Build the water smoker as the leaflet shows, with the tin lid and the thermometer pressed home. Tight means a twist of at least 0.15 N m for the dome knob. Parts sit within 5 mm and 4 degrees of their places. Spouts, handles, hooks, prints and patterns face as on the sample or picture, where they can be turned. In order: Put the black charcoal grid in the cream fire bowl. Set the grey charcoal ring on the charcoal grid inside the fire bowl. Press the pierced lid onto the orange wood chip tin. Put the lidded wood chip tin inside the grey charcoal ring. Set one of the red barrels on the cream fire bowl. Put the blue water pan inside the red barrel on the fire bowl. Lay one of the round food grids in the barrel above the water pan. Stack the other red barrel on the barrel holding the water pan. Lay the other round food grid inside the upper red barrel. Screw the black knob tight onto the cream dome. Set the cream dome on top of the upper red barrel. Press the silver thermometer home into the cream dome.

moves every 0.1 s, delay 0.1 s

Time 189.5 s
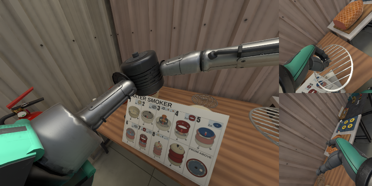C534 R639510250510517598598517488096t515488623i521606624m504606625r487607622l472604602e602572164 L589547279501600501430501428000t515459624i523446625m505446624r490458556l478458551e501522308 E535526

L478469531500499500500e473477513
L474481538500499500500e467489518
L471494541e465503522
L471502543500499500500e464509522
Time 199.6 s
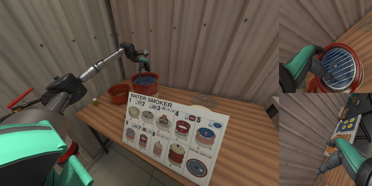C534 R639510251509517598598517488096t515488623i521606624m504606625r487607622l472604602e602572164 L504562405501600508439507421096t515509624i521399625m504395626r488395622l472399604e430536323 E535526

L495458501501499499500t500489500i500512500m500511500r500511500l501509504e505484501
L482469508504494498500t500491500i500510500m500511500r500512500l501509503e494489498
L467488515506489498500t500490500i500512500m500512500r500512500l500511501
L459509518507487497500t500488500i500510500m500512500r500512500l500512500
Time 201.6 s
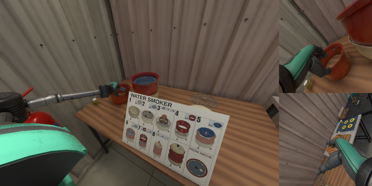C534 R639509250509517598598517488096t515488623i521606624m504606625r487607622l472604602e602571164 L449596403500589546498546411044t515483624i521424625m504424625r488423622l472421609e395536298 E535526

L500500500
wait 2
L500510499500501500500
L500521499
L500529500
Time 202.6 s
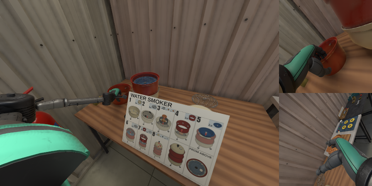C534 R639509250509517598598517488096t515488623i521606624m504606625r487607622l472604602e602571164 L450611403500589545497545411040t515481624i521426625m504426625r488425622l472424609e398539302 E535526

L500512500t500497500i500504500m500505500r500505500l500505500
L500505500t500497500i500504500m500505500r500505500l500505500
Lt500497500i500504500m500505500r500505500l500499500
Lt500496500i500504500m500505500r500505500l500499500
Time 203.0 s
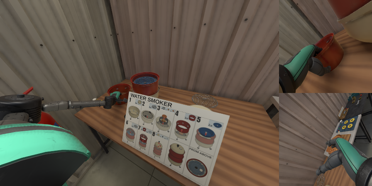C534 R639509250510517598598517488096t515488623i521606624m504606625r487607622l472604602e602571164 L450617403500589545497545411029t515476624i521431625m504433625r488431622l472428609e399541303 E535526

Lt500496500i500504500m500505500r500505500
Lt500496500i500504500m500505500r500505500
Lt500496500i500504500m500505500r500505500
Lt500496500i500499500m500505500r500505500
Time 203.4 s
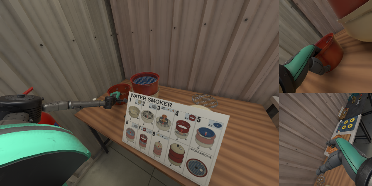C534 R639509250509517598598517488096t515488623i521606624m504606625r487607622l472604602e602571164 L450617403500589545497545411020t515472624i521436625m504439625r488438622l473427609e399541303 E535526

Lt500496500m500505500r500505500
Lt499496500m500505500r500505500
Lt499496500m500505500r500506500
Lt500496500m500505500r500505500
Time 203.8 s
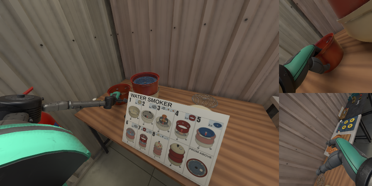C534 R639509250509517598598517488096t515488623i521606624m504606625r487607622l472604602e602571164 L450617403500589545497545411012t515467624i521435625m504445625r488444622l472427609e399541303 E535526

Lt500496500
Lt500496500r500501499
Lt501490496i500506498m500503498l500501500
Lt503475489i500514496m500507496r500501499l500502500
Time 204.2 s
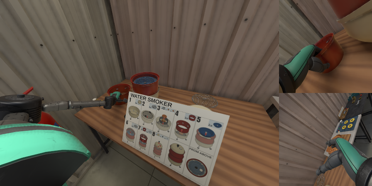C534 R639509250510517598598517488096t515488623i521606624m504606625r487607622l472604602e602571164 L450617403500589545497545411006t515463624i521436625m504449626r488447622l472427609e399541303 E535526

Lt505463479i499520492m501511493r501505497
Lt505464479i499515494m501512493r501507497l500503500
L500499500501500500500i500512496m500513493r501507497l500503500
Lt504465480l500503500
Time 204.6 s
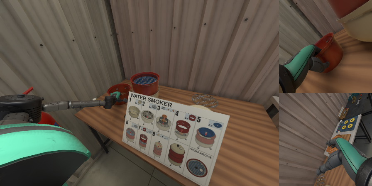C534 R639509250509517598598517488096t515488623i521606624m504606625r487607622l472604602e602571164 L450617403500590544497544410000t516460623i520444622m507450625r488447622l473428609e399541303 E535526

Lr501507497l500503500
Ll500503500
hold
L500498500
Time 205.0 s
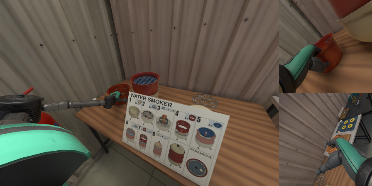C534 R639509250510517598598517488096t515488623i521606624m504606625r487607622l472604602e602571164 L450617403501590544497544410000t516460623i521443623m506450625r488448621l473431609e399541303 E535526

L500494500l501502500
L500488500
L500476500
L500467499
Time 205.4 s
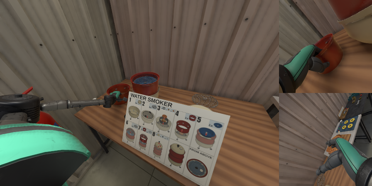C534 R639509250509517598598517488096t515488623i521606624m504606625r487607622l472604602e602571164 L450615402501590543497543410000t517461623i521444623m506451625r488449621l473432609e399541302 E535526

L500461498t503463478i499510496
L500467498
L500481499
hold
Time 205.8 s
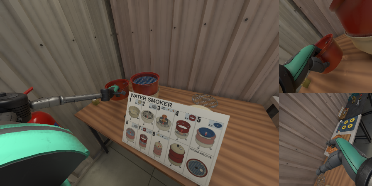C534 R639509250510517598598517488096t515488623i521606624m504606625r487607622l472604602e602571164 L450602403501590544498544410000t517461623i521444622m506451625r488449621l473432609e396537299 E535526

hold
hold
L501495499504501501500
hold
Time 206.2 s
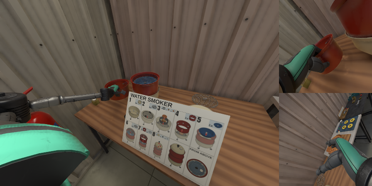C534 R639509250509517598598517488096t515488623i521606624m504606625r487607622l472604602e602571164 L450602403501590544498544410000t517461623i521443622m506451625r488449621l473433609e396537299 E535526

L500488499504501501500
L499478499504503501500
L499463499504505501500
L500453498503507501500t502464479i500510497m499511492r500504498l500501500e489492487
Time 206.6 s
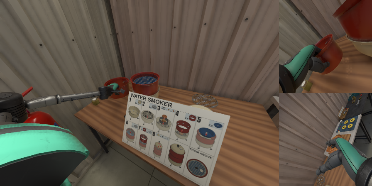C534 R639509250509517598598517488096t515488623i521606624m504606625r487607622l472604602e602571164 L449597403502589545494545411000t517461623i521444622m506451625r488449621l473433609e395535297 E535526

L500447498503509500500e490494485
L500444498503509500500e491493485
L500444498503509501500
L500444498503510501500
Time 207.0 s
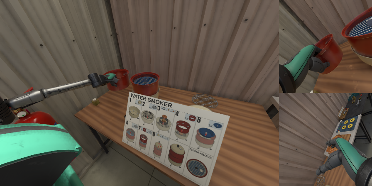C534 R639510251510517598598517488096t515488623i521606624m504606625r487607622l472604602e602572164 L450576403507589545484545412000t516461623i521443623m506451625r487449621l473433609e391532292 E535526

L500443499504510501500t502464479r501503499l501502499
L501443498504510500500
L505444496504511500500
L512446493503512500500
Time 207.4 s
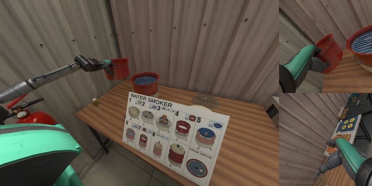C534 R639510251510517598598517488096t515488623i521606624m504606625r487607622l472604602e602572164 L450553403513589544471546416000t516461623i521443623m506451625r488449622l473434609e390530289 E535526

L524457488503513500500
L536471483503514500500
L543487480503513500500
L546499479503511500500
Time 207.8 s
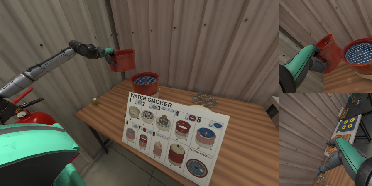C534 R639510251510517598598517488096t515488623i521606624m504606625r487607622l472604602e602572164 L462539397521589540455545423000t516461623i521443623m506451625r488449621l473434608e391530293 E535526

L545509479503509499500
L544513480503509499500
L542515480502509499500
L539516481502508499500
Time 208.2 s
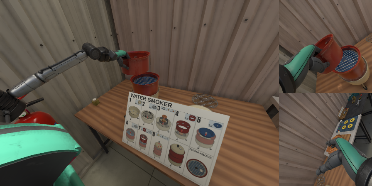C534 R639510251510517598598517488096t515488623i521606624m504606625r487607622l472604602e602572164 L482544389526589537444545430000t516461623i521443623m506451625r488449622l473434608e394531297 E535526

L528516487503507498500
L513515493503505498500t501464479i499509497m499512492l501500500
L503510497502503499500
L499504499
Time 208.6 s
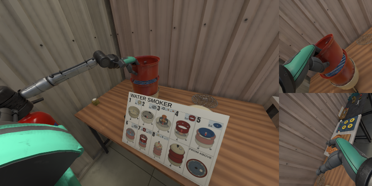C534 R639510251510517598598517488096t515488623i521606624m504606625r487607622l472604602e602572164 L492553384530589534438545436000t516461623i521443623m506451625r488449622l474433608e396533299 E535526

hold
L500496499503500498500
L500496499503500497500
hold
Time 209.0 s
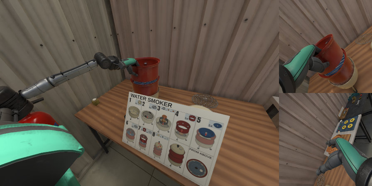C534 R639510251510517598598517488096t515488623i521606624m504606625r487607622l472604602e602572164 L493554384530589534438545436000t516461623i520443623m506451625r488449622l474433608e396533300 E535526

hold
hold
L499496499503500498500
L499498498
L500504498
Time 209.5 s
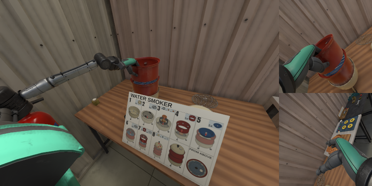C534 R639510251509517598598517488096t515488623i521606624m504606625r487607622l472604602e602572164 L493554384531589534439546436000t516461623i520443623m506451625r488449622l474433608e396533299 E535526

L500510498502499498500m499513492r501504498l499500500
L499511499
L499508499
L499505499m500511493r500505497
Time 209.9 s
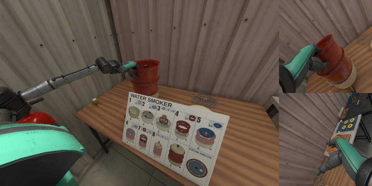C534 R639510251509517598598517488096t515488623i521606624m504606625r487607622l472604602e602572164 L493559384532589534439547435000t516461623i520443623m505451625r488449622l473433609e395533299 E535526

L499503499503500498500
hold
Lt501465480i500509498m499513492l501501500
hold
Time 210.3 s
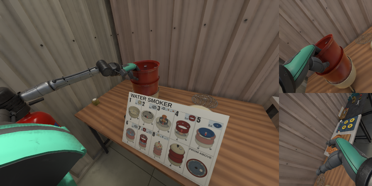C534 R639510251510517598598517488096t515488623i521606624m504606625r487607622l472604602e602572164 L493560384533588535440548436000t516461623i520443623m507451625r488449621l473433609e395533299 E535526

hold
L499497500i500511497m501512493
hold
L500498500
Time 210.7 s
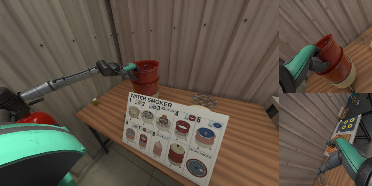C534 R639510251509517598598517488096t515488623i521606624m504606625r487607622l472604602e602572164 L493560384533588534440547436000t515461623i520442624m503451625r488449621l473433609e395533298 E535526

Lm503509494r501506497l500501500
L499497499
hold
Li500510496m501512492r501505498l500501500
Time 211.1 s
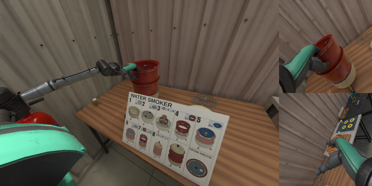C534 R639510251509517598598517488096t515488623i521606624m504606625r487607622l472604602e602572164 L493560383533588534440547436000t515461623i520442624m504451625r487449621l473433609e395533298 E535526

hold
L499497499
hold
Lt501465480i500509498m500513492r501504498l501502500
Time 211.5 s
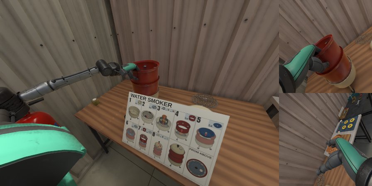C534 R639510251509517598598517488096t515488623i521606624m504606625r487607622l472604602e602572164 L492560383533588534440547436000t515461623i521443623m506451625r488449621l472434609e395533298 E535526

L500497499
Lt501466481m500512492
L500499500500500500500t500483493i500505499m501506497r500502499l500501500
Lt501500500i500500499m501500500r499500500l499499500
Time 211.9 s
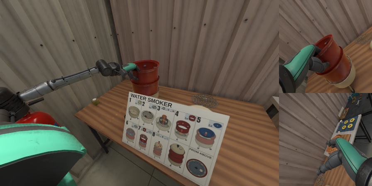C534 R639510251510517598598517488096t515488623i521606624m504606625r487607622l472604602e602572164 L493560383533588534440547436000t515461623i521442624m504451625r488449621l473435609e395533298 E535526

Lt500501500i500499499m501499500r500499500l500498500
Lt500501500i500499500m501498500r500498500l500497500
Lt500500499i500498500m500498499r500497500l500497500
Lt500502499i500497500m500497499r500496500l500496500
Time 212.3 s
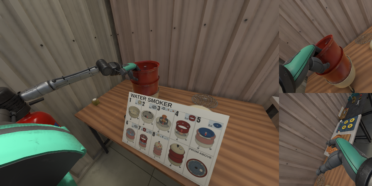C534 R639510251510517598598517488096t515488623i521606624m504606625r487607622l472604602e602572164 L493560383533588534440547436005t516464624i521440623m505449625r488448621l473432609e395533299 E535526

Lt499509500i500488501m500487500r499486501l500493501
Lt499517501i500480502m500484501r500485500l500487500
Li500482502m500480501r500482500l500487500
Li500488501m499487501r501489500l500493500
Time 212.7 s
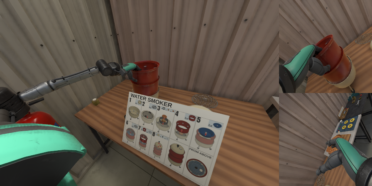C534 R639510251510517598598517488096t515488623i521606624m504606625r487607622l472604602e602572164 L493560383533588534440547436031t515476624i521425625m505435625r487434622l472421609e395533298 E535526

Li500497500r500493500l500499500
Li500502500l500503500
Li500504500l500504500
Li500505500l500504500
Li500504500
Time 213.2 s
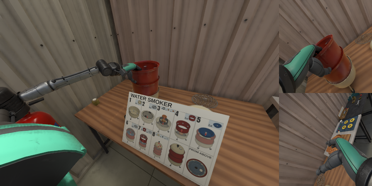C534 R639510251510517598598517488096t515488623i521606624m504606625r487607622l472604602e602572164 L493560383533588534440547436044t515482624i521420625m504425626r487424622l472419609e395533298 E535526

hold
Lt500501500m500498500r500499500l501499500
R500496500499500500500 L500497500t500506500i500494500m500493500r500493500l501494500
R500491500498499499500 L500492501t500508500i500493500m500492500r500492500l501495500
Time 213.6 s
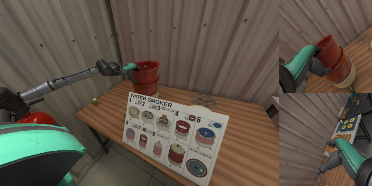C534 R639510251509517598598517488096t515488623i521606624m504606625r487607622l472604602e602572164 L493560383533588534440547436043t515482624i521424625m504424626r487424622l472421609e395533298 E535526

R500488499497499499500 L500487501500500501500l500495500
R500489499497499499500 L500485500i500497500l500497500
R503495498496498499500 L500484500
R507502497495498499500 L500484500
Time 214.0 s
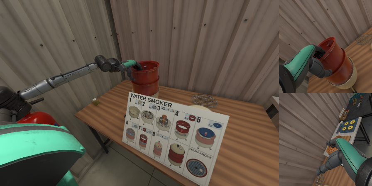C534 R639506250508521597598515488096t515488623i521606624m504606625r487607622l472604602e605566163 L493555384532588534439547436057t515490624i521417625m504417626r487416622l473415609e396533299 E535526

R512513495493497498500 L500483500
R517524492491496498500 L500483499
R520532491489496498500 L501477499
R522536490489496497500 L501470499
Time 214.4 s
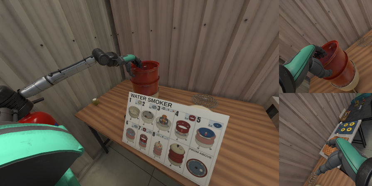C534 R646515247504535594599510492096t515488623i521606624m504606625r487607622l472604602e602569162 L493546384532588534440547436058t515490624i521417625m504417626r487416622l473414609e397533300 E535526

R521538491489495497500 L502463497500499500500
R518537492489496497500 L506458494499496500500
R512532495491497498500 L511457488498492502500
R506525498494498498500 L517460483497489503500
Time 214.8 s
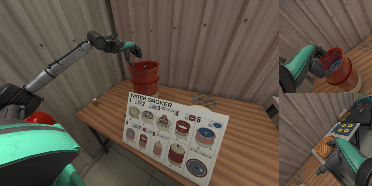C534 R653530244500548588600506497096t515488623i521606624m504606625r487607622l472604602e599574161 L494531382530589535442546432058t515490624i521417625m504417626r487416622l473414609e400533304 E535526

R502516499496499499500 L521465480496487503500e532496527
L522470479496486503500
L518475482497487503500
L513482486498490502500
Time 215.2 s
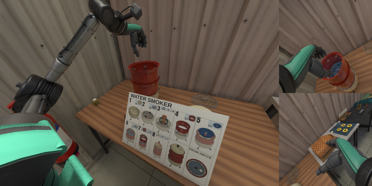C534 R654536243499552586600504498096t515488623i521606624m504606625r487607622l472604602e596577160 L503516374520592535455540420058t515490624i521417625m504417626r487416622l473414609e413532315 E535526

L508490492499494502500
L503496497
hold
hold
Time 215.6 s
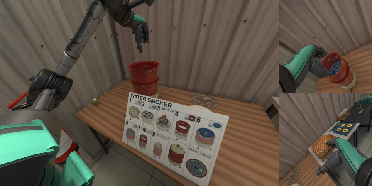C534 R654536243499552586600505498096t515488623i521606624m504606625r487607622l472604602e596577160 L506512371515592535460538416058t515490624i521417625m504417626r487416622l473414609e422530320 E535526

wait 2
Ri501500500r500489501l500498501
R500500500i502500500m501500500r500458494l502476507
Ri502500500m502500500r502437467l506446496
Rm502500500r503449447l507439468
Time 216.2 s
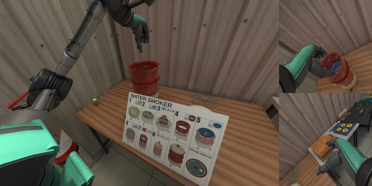C534 R654536243499552586600505498096t515488623i522605624m504606625r487590622l472598605e596577160 L506512371515592535460538417058t515490624i521417625m504417626r487416622l473414609e422530320 E535526

Rr502476457l504463454
Rl502489463
Rl500500483
Rr500501495l501500495
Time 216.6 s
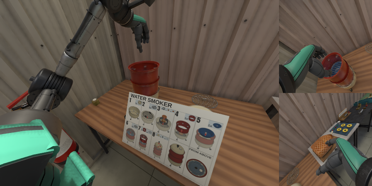C534 R654536243499552586600505498096t515488623i523606624m506606625r490539571l478539565e596577160 L506512371515592535460538417058t515490624i521417625m504417626r487416622l473414609e422530320 E535526

Rr501500498l500500498 B501500503
Rr500500498 B502500511
Rr500500498 B503501522
Rr500500498 B505502533
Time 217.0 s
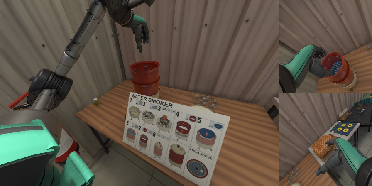C534 R654536243499552586600505498096t515488623i523606624m506606625r490539568l479539560e596577160 L506512371515592535460538417058t515490624i521417625m504417626r487416622l473414609e422530320 E535526

Rr500501499 B507502542
B509502551
B510502560
B512503567
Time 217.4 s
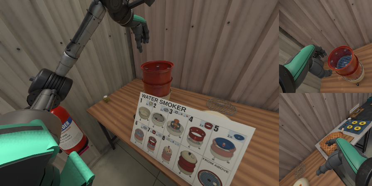C534 R654536243499552586600505498096t515488623i523606624m506606625r490540567l478539560e596577160 L506512371515592535460538417058t515490624i521417625m504417626r487416622l473414609e422530320 E535526

B512503572
B513503576
B513504579
B513504579
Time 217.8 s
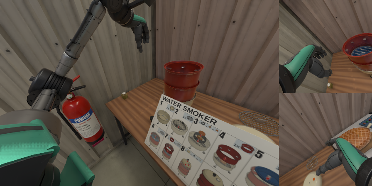C534 R654536243499552586600505498096t515488623i523606624m506606625r490540567l478539560e596577160 L506512371515592535460538417058t515490624i521417625m504417626r487416622l473414609e422530320 E535526

B513504579
B513503577
B513503573
B511503567
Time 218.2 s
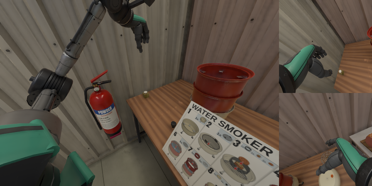C534 R654536243499552586600505498096t515488623i523606624m506606625r490540567l478539560e596577160 L506512371515592535460538417058t515490624i521417625m504417626r487416622l473414609e422530320 E535526

B510503561
B509502554
B508501545
B506501535
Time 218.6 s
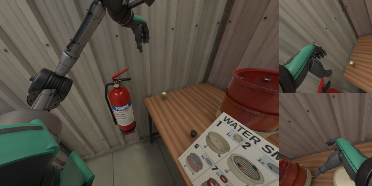C534 R654536243499552586600505498096t515488623i523606624m506606625r490540567l478539560e596577160 L506512371515592535460538417058t515490624i521417625m504417626r487416622l473414609e422530320 E535526

B504501524
B502501514
hold
hold
